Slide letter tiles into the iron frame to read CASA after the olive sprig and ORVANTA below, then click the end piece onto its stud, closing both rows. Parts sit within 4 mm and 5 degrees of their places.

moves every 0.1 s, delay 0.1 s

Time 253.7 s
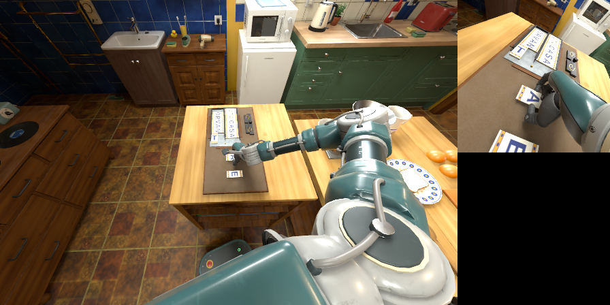C556 R504666354474597497495502600018t517524607i517569608m506544566r490542559l478541553e584570316 E478556

hold
Ri500495498
Rt499503499i500494498m500500499r499501499
Ri501493497m500501498r499501498l500500499
R500502499501500499500t500505499i502492497
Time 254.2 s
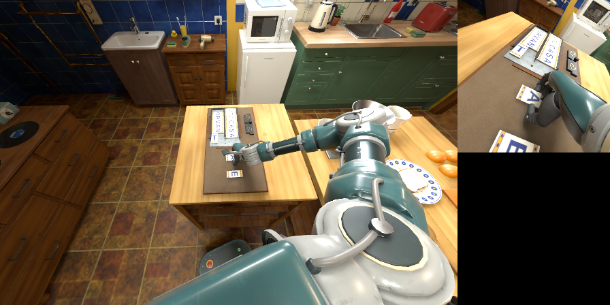C556 R504667354474597497495502600018t518524606i517569608m506544566r490542558l478541553e584571316 E478556

R500502499501500493500m500501498
R499501499501500488500i501492497r500501499
R499502499500500490500t499506498
Rl500501499
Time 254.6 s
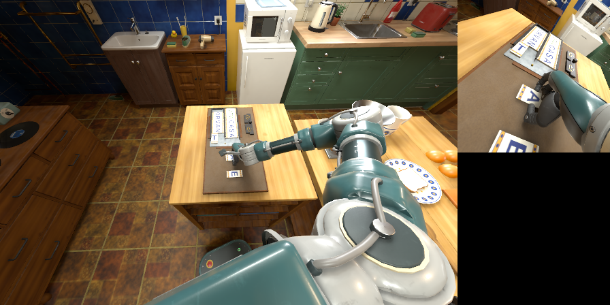C556 R504667354480598498495501600018t518524606i518569608m506545564r489543557l478541552e581571318 E478556

hold
hold
Rt500503499i501496499
Rt499500500i500499500l500499501
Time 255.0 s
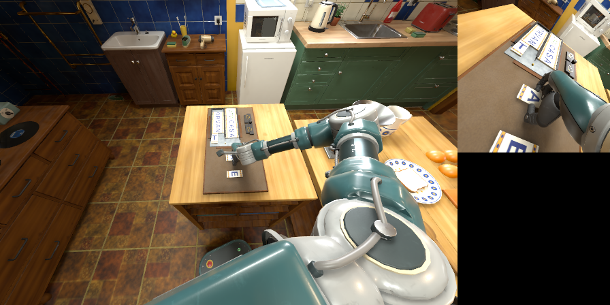C556 R505667354486599497495502600018t518524606i517569608m506545563r490543556l478542551e580571319 E478556

Rt500499500i500501500
Rt500498500i500501500
Rt500497500i500502499
Rt499496501i499503500
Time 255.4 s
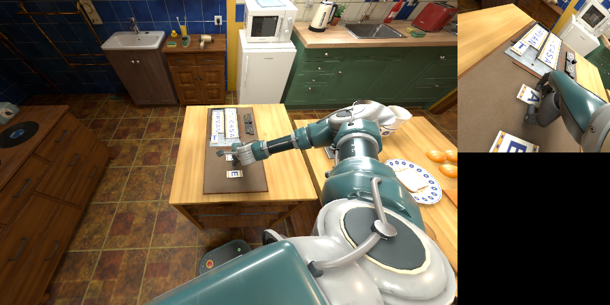C556 R505667354486599497495502600020t518523605i517570608m506545563r490543556l477541552e580571319 E478556

R500500498t498494501i499507500m500499504r500498503l501500501
Rt499497501m500500506r500499503l502497503
Rt499498500i499507500m500500506r500498506l501498504
Rm500500506r500500504l501498504
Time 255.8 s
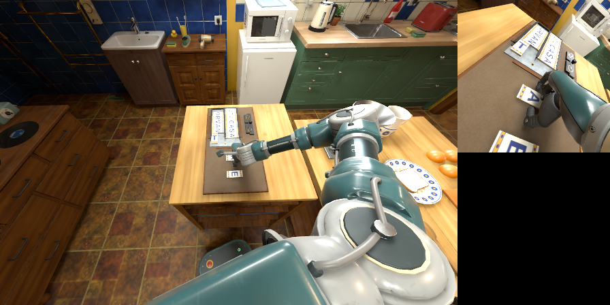C556 R505667354486599498495502600027t517518607i516576607m506545568r490542559l478540554e580571319 E478556

Rt499499500m500499505r500500504l501499503
Rt499500500m500499504r500499504l500500504
R500496499t499503500i500497500m500499501r500499503l500501502
R500492498t500506499i501493499m500500497r500499499l500501499
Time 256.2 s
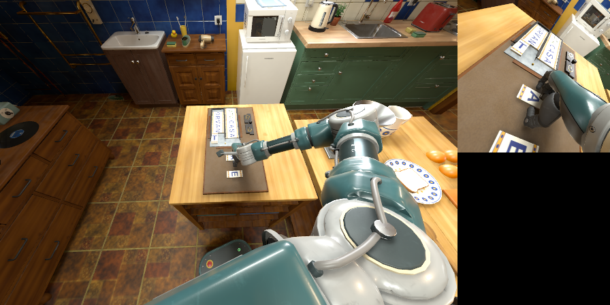C556 R505667354486599497495502600028t517518606i516579607m506544573r490541564l479538558e580571319 E478556

R498484500502498500500t501507499i501492499m500500497r500500497l501501497e504491500
R496475502503495499500t500497500i500500501m500500502r500500501l501500501e505484501
R492476505506489498500t500495501r500500502l500500502
R489485509509482498500l500500502
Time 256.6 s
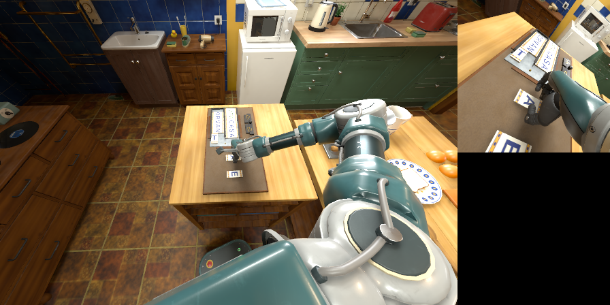C556 R504659355487599500489499599022t516522606i517573607m506544573r490541564l479539558e581567319 E478556

R486493511511477498500r500500501l500500501
R486495512512476499500
R485496512511476500500
R485496512510476500500
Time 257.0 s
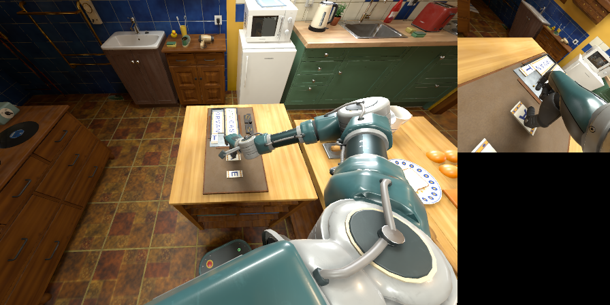C556 R499656360488599510461486591026t516518607i516576608m506544575r490541566l479539559e582565318 E478556

R484497512509476500500e495497504
R484498513507475499500e492496506
R484499513505475497500e487495509
R484501513503475495500
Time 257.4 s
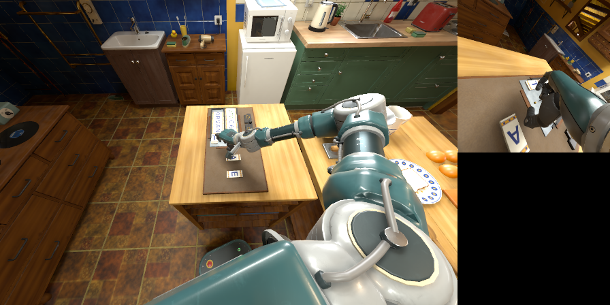C556 R491656367483597517428476564026t516518607i516576608m506544575r490541566l479539559e580564320 E478556

R484501513501475493500
R484502513501476491500
R485502512501477490500
R485503512502477489500
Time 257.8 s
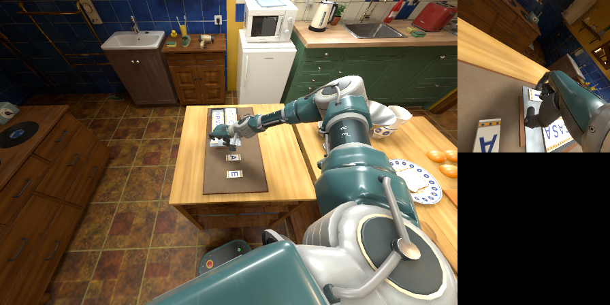C556 R486657372487598515409482537026t516518607i516576608m506544575r490541566l479539559e567558327 E478556

R486503511503478489500
R488503509503480490500
R491504506502485493500e476506504
R494505503502491496500e489512501
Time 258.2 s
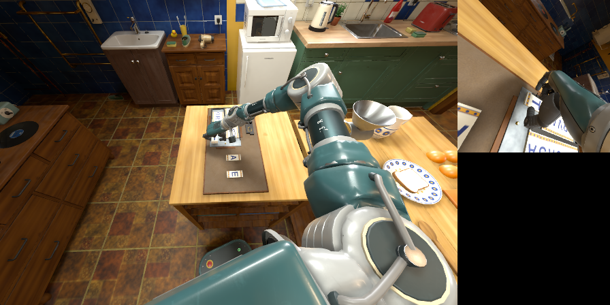C556 R480659378498599516400498501026t516518607i516576608m506544575r490541566l479539559e551554332 E478556

R497505501501496498500e495512500
R499502499
hold
R499499498
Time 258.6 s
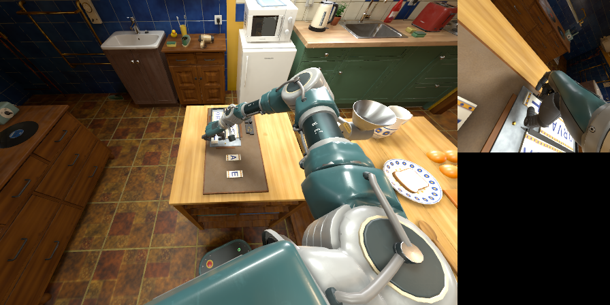C556 R479660378500599516400500495026t516518607i516576608m506544575r490541566l479539559e548557332 E478556

hold
R499501499
R499505499
R498508499500499499500
R498510498
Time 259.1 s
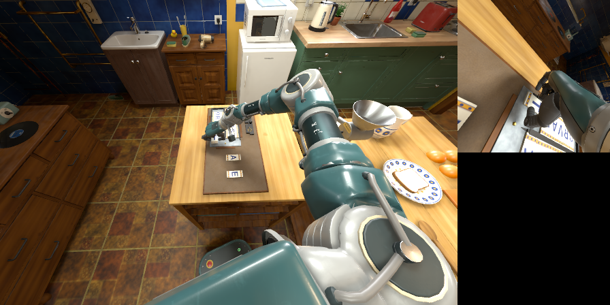C556 R479661378500599516400500496026t516518607i516576608m506544575r490541566l479539559e547558332 E478556

R498510498
R500508499
R500505499
hold
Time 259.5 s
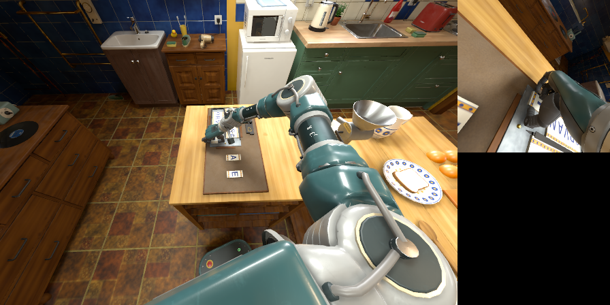C556 R479665378500599516400501495026t516518607i516576608m506544575r490541566l479539559e546561332 E478556

hold
R501499498t500503500i500497500
Rt501505500i501495500
Ri500499500
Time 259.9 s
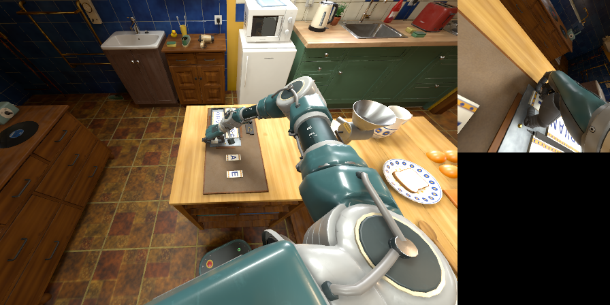C556 R479666378500599516400501495026t516518607i516576608m506544575r490541566l479539559e546562332 E478556

hold
Ri500500499
Rt500501500
Rt499497500i500498499
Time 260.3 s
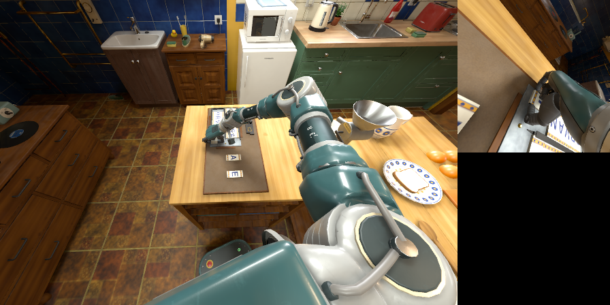C556 R479666378500599516400501495022t517523607i516576608m506544575r490541566l479539559e546562332 E478556

Rt500499499i501495498m500500498r500500499l500500499
Rt500502499i501492498m500500497r500500497l501500497
Rt500505499i501491498m500500497
Rt500505499i501491498m500500497r500500497
Rt500504499i501491497m500500497r500500497l501501498
